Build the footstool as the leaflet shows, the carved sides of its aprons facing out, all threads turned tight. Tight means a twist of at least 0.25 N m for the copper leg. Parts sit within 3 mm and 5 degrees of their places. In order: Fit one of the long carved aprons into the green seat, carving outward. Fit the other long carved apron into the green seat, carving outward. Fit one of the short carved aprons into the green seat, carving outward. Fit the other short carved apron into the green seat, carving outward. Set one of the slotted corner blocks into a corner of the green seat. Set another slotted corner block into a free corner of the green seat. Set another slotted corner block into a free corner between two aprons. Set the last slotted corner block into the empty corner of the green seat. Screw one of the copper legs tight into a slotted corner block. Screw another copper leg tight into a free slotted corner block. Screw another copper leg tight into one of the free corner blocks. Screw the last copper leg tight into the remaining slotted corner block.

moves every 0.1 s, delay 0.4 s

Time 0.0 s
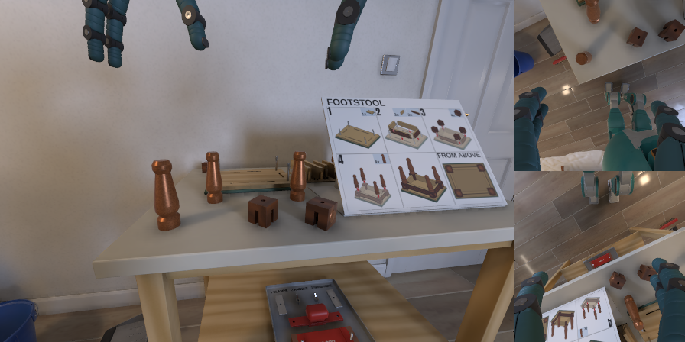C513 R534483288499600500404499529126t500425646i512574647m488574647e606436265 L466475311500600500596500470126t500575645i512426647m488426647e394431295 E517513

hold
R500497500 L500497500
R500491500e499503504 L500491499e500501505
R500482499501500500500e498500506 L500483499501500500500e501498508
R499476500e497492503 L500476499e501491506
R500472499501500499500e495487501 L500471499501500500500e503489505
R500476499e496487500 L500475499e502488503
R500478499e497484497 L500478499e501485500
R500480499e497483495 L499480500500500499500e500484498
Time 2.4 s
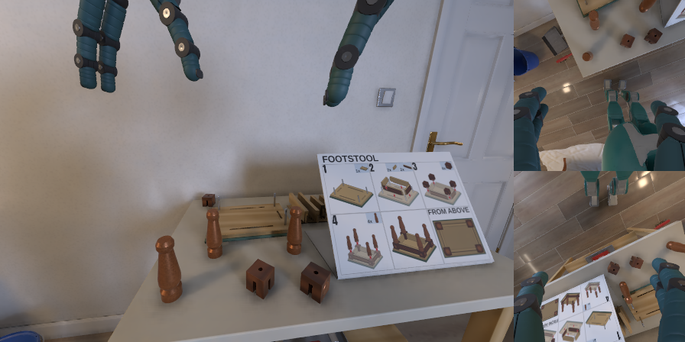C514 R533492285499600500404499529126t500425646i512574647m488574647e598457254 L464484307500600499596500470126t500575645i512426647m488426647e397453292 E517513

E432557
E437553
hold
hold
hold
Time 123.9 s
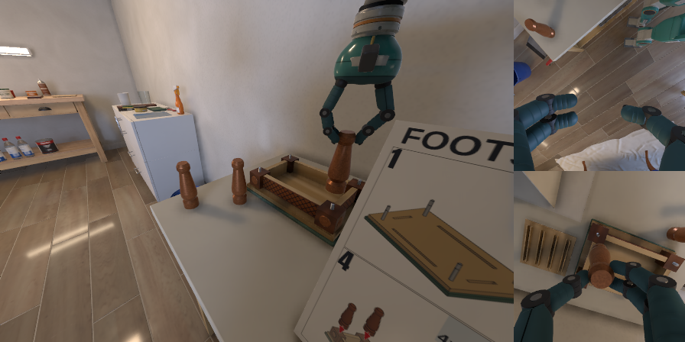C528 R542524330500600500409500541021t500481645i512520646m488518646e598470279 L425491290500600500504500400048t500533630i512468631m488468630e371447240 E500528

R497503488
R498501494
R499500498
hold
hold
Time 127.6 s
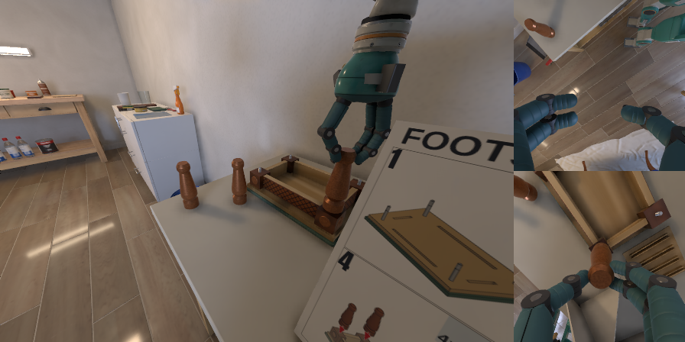C528 R538530320497600500600503509021t500481645i512520646m488518646e601475277 L425491290500600500504500400048t500533630i512468631m488468630e371447240 E500528

R500501500500500500500
hold
R500501500500500501500t500523490i500480493m500482493
Rt500508497i500493498m500494498
R500501500500498501500t500499500i500501500m500501500
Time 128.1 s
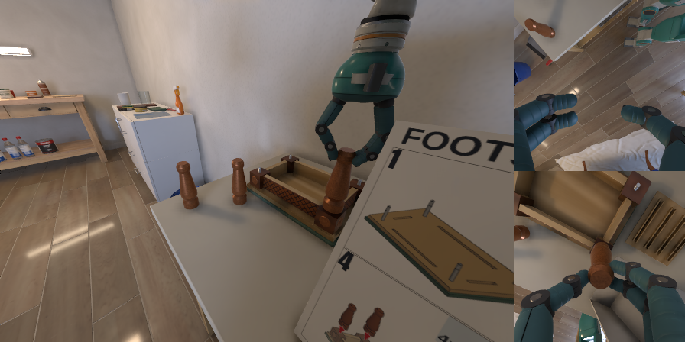C528 R538530321497600500596503471021t500481645i512520646m488518646e601475277 L425491290500600500504500400048t500533630i512468631m488468630e371447240 E500528

R499501500500490501500t500498500i500502500m500502500
R499502500500479500500t500498500i500503500m500503500
R500504500501464500500t500497500i500503500m500504500
R500506501501451500500t500494500i500505500m500508500
R501507501501445500500
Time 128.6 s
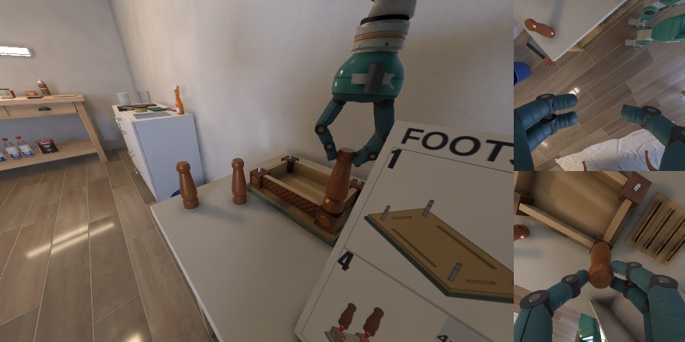C528 R538530321497600500596503474025t500479645i512522646m488519646e601475277 L425491290500600500504500400048t500533630i512468631m488468630e371447240 E500528

R500508500501444500500t500496500i500502500m500504500e500499500
R500508500501444499500e500498500
R500507500501444499500e499500500
R500508500501444500500e499502500
R501508501500444500500e500501500
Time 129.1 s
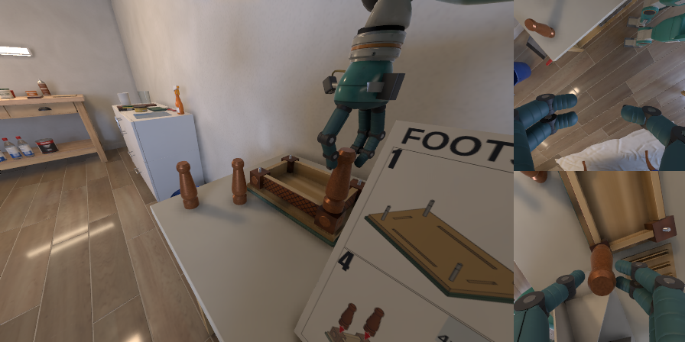C528 R538533321497600500586503550038t500473645i512528646m488527646e601476277 L425491290500600500504500400048t500533630i512468631m488468630e371447240 E500528

R501508501500443499500
R500508500500443499500
R500507500500444500500
R501508500500445500500
R501508501500445500500e499499500
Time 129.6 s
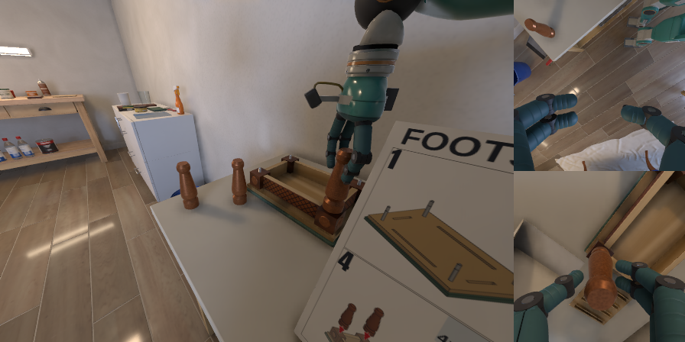C528 R538537321499600500501500600039t500471645i512528646m488528646e600476277 L425492290500600500504500400048t500533630i512468631m488468630e371447240 E500528

R500508500500448499500e498498501
R500504500500466499500
hold
R500500500500498500500
hold
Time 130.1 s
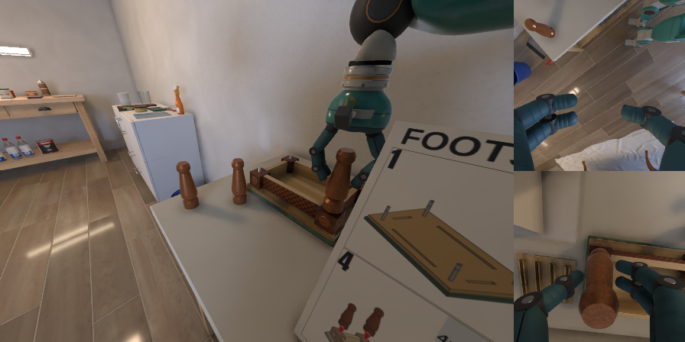C528 R538542321500600500415500552039t500471645i512528646m488528646e600477277 L425491290499600500504500400048t500533630i512468631m488468630e371447240 E500528

Rt500503500i500496500m500497500
Rt500504500i500495500m500496500
Rt500504500m500496500
R500500500500501500500t500499500i500495500m500496500
Ri500495500m500496500
Rm500496500
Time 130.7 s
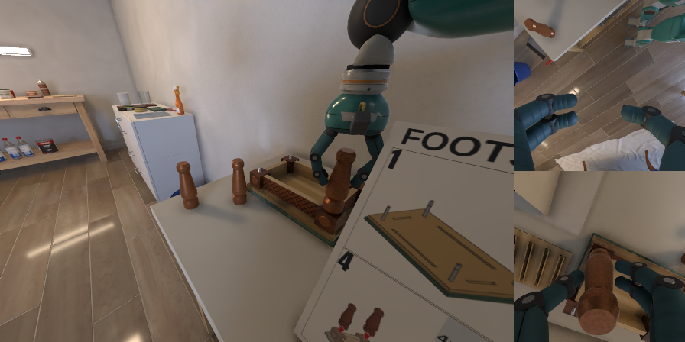C528 R538542321500600500406500534036t500473645i512526646m488526646e599477277 L425492290500600500504500400048t500533630i512468631m488468630e371447240 E500528

Ri500501500m500496500
R500500500500501500500t500506499i500496499m500496499
R500500500500503500500t500519494i500486495m500487496
R501500500500512500500t500528489i500478492m500480492
R500500500500524500500t500524490i500482493m500481493
R500500500500538500500t500522492i500482494
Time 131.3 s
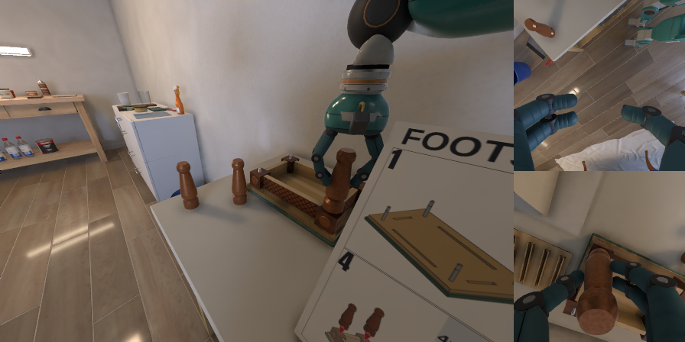C528 R538542321500600500406500535032t500472645i512521647m488521646e599477277 L425492290500600500504500400048t500533630i512468631m488468630e371447240 E500528

R500500500501549500500
R500500500501554500500
R500500500500555500500e500501500
R500500500500555500500
R500500499500555500500
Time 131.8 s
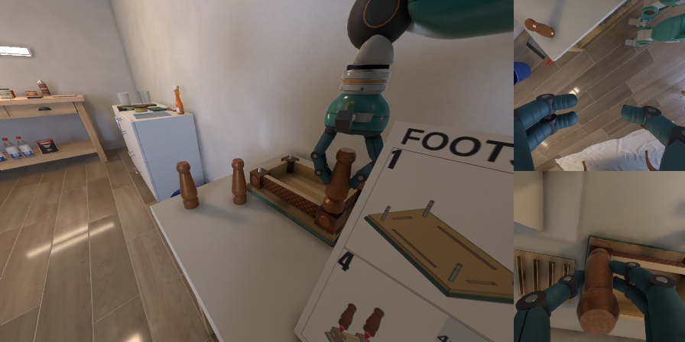C528 R538542321500600500423500564027t500476645i512519646m488520646e599478277 L425492290500600500504500400048t500533630i512468631m488468630e371447240 E500528

R500500499501555500500
R500500499501555500500t500523491i500481493m500481493
R500500499500555500500t500526488i500478491m500478491e499501500
R499500499500555500500t500523491i500481493m500481493
R499500499500555500500t500526489i500478491m500478491
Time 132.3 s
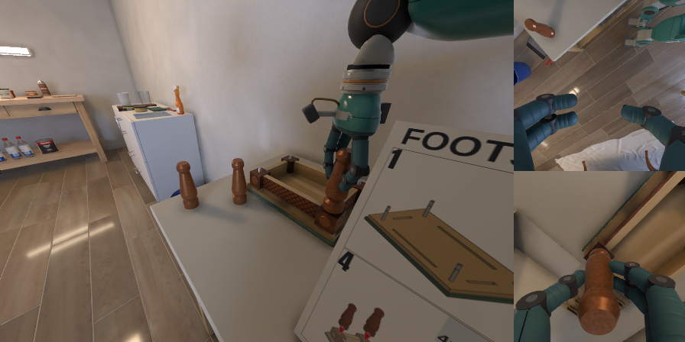C528 R538542321500600500513500599027t500476645i512519646m488520646e600479277 L425491290500600500504500400048t500533630i512468631m488468630e371447240 E500528

R499500499500555500500t500528487i500476490m500476490
R499500499500555500500t500530486i500475489m500475489
R499500499501552500500e500502500
R499500499500532500500
R499500499500512500500
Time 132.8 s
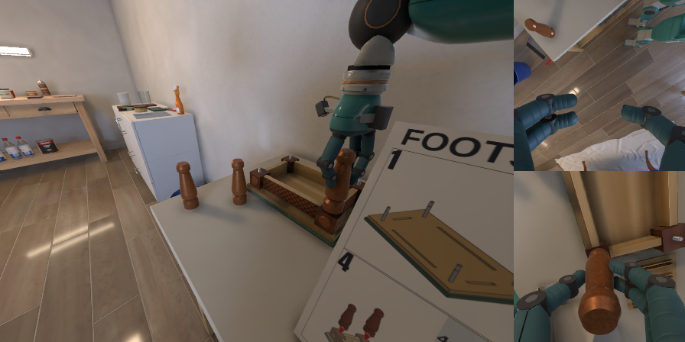C528 R538542321500600500591500541026t500476645i512520646m488520646e600482277 L425492290500600500504500400048t500533630i512468631m488468630e371447240 E500528

hold
hold
Rt500523491i500480493m500481493
R499500500500498500500t500508498i500493498m500493498
R499500500499489500500t500499500i500501500m500501500
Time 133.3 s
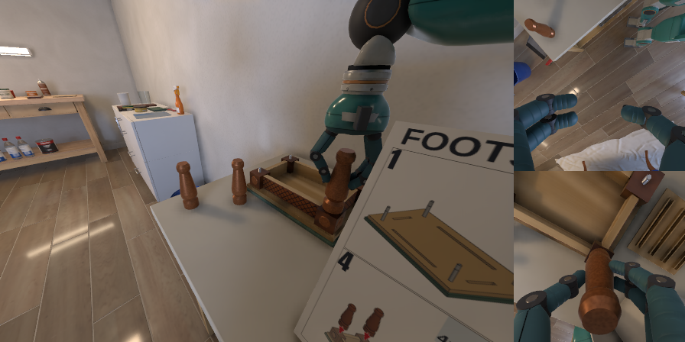C528 R538542321500600500596500473026t500477645i512520646m488520646e600483276 L425492290500600500504500400048t500533630i512468631m488468630e371447240 E500528

R499500499499478500500t500498500i500502500m500502500
R499500499500464500500t500497500i500503500m500503500
R500500500500452500500t500496500i500502500m500503500
R500500501499446500500t500497500
R500500501499444500500t500501500e500493501
R500500500500444501500t500501500i500502500m500502500
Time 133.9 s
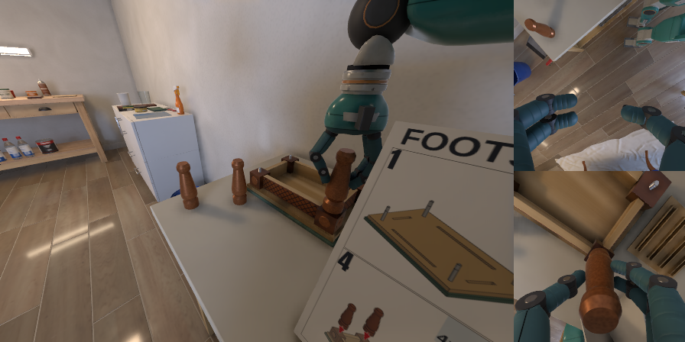C528 R538542321500600500599500488031t500475645i512523647m488522647e599483277 L425492290500600500504500400048t500533630i512468631m488468630e371447240 E500528

R501500500500444501500i500503500m500502500
R501501500499445500500t500499500m500502500
R500500501499445500500
R499500500500444500500m500501500e499494501
R500500500500444500500
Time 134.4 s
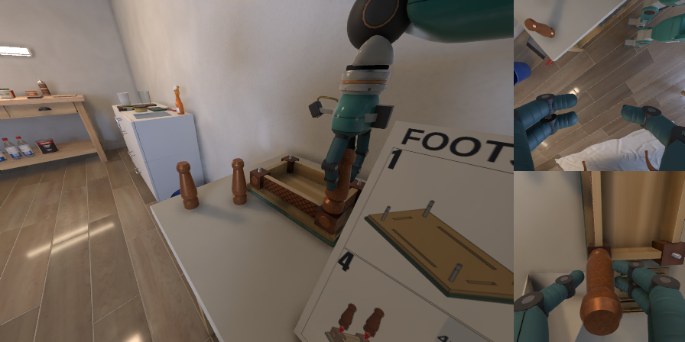C528 R538542321500600500566500575035t500473645i512525647m488526647e600480277 L425492290500600500504500400048t500533630i512468631m488468630e371447240 E500528

R500499500500445500500
R500500500499445500500t500499501
R500500500499444500500
R500500500500448500500e500495501
R500500500500467500500
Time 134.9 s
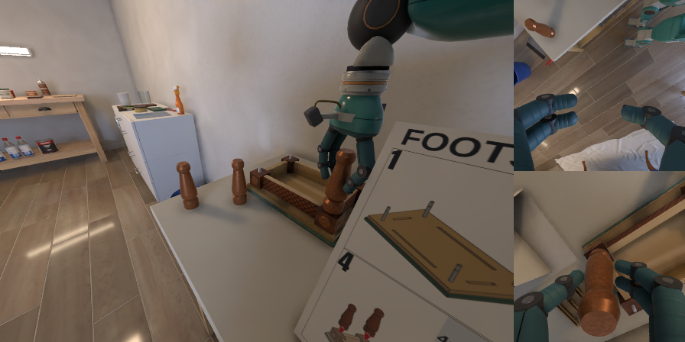C528 R538542321500600500470500595039t500472645i512527647m488528647e599479277 L425492290500600500504500400048t500533630i512468631m488468630e371447240 E500528

R500500500500488500500
hold
R500500500500500500500
hold
Rt500505500i500495500m500496500
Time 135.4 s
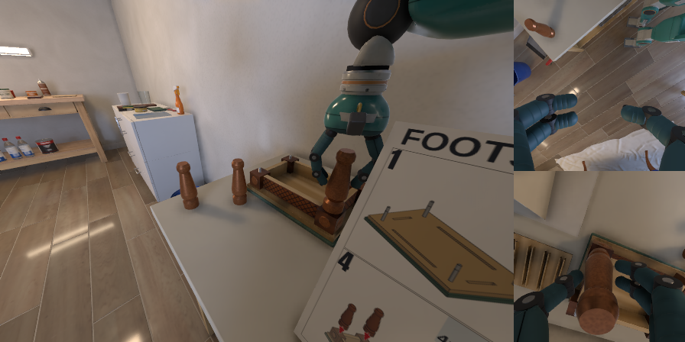C528 R538542321500600500407500537040t500471646i512527647m488528647e599477277 L425492290500600500504500400048t500533630i512468631m488468630e371447240 E500528

Rt500506500i500494500m500495500
Rt500506500i500494500m500495500
Rt500501500i500494500m500495500
R499500500500501500500t500500499i500499499m500495500
Ri500499499m500498500
Rt500516495i500490496m500492497
Rt500527490i500481494m500484494
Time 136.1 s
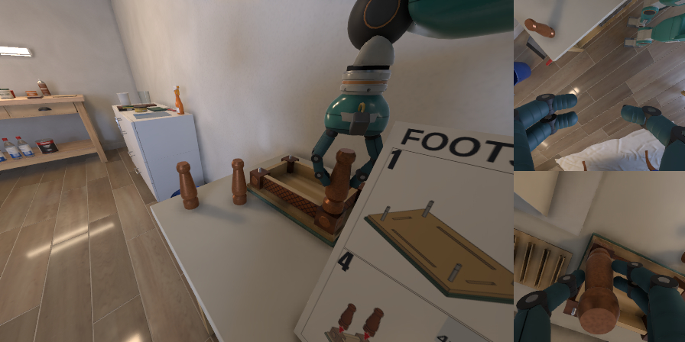C528 R538542321500600500406500535032t500474646i512523647m488523647e599477277 L425492290500600500504500400048t500533630i512468631m488468630e371447240 E500528

R500500500500503500500t500527490i500482494m500484494
R500500501500513500500t500525490i500482494m500484494
R499500501500524500500m500483494
R499500501500538500500t500526489i500480493m500482493
R500500501501549500500t500529487i500478492m500479492
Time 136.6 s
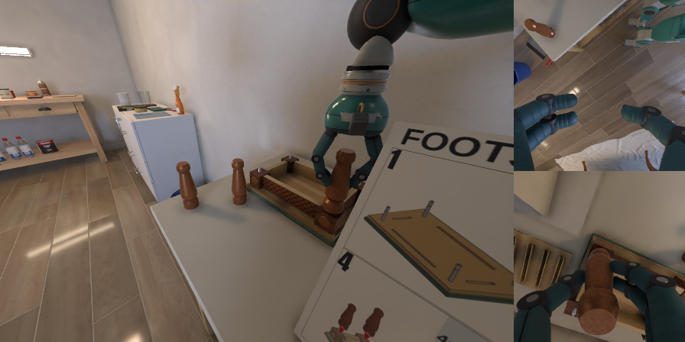C528 R538543321500600500407500536027t500476645i512520646m488520646e599477277 L425492290499600500504500400048t500533630i512468631m488468630e371447240 E500528

R500500500501554500500t500532484i500476490m500477490
R500500500501555500500t500533484e500501500
R499500501500555500500i500475490m500476490
R499500501500555500500
R500500500501555500500
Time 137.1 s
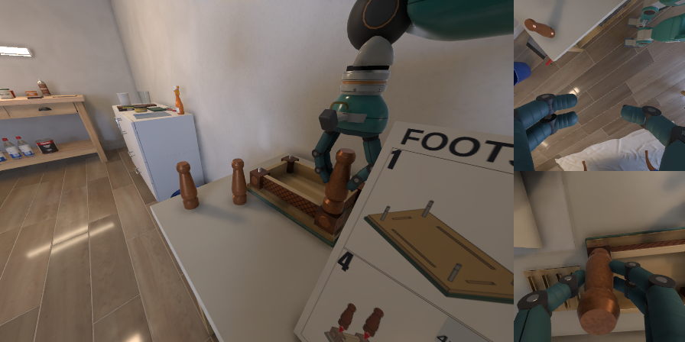C528 R538543321500600500446500584026t500476645i512520646m488520646e599478277 L425492290500600500504500400048t500533630i512468631m488468630e371447240 E500528

R500500500501555500500
R500500500500555500500e500501500
R499500500500555500500
R499500500500555500500
R500500500500555500500
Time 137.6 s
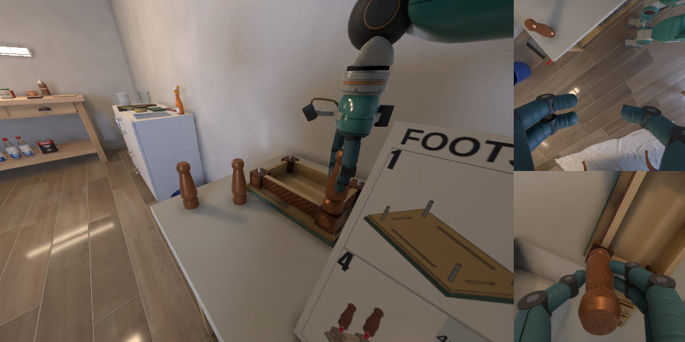C528 R538543321500600500543500590026t500477645i512520646m488520646e600480277 L425492290500600500504500400048t500533630i512468631m488468630e371447240 E500528

R500500500500555499500
R499500500501551499500e499502500
R499500500501532500500
R500500500500512500500
hold
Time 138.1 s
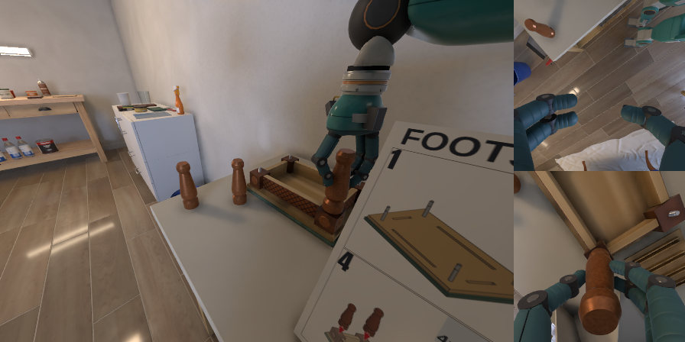C528 R538543321499600500599501511026t500477645i512520646m488520646e599482277 L425492290500600500504500400048t500533630i512468631m488468630e371447240 E500528

hold
Rt500525490i500481493m500481493
R500500500500498500500t500509497i500493498m500493498
R499500500500490500500t500499500i500501500m500501500
R500500500500479500500t500498500i500502500m500502500
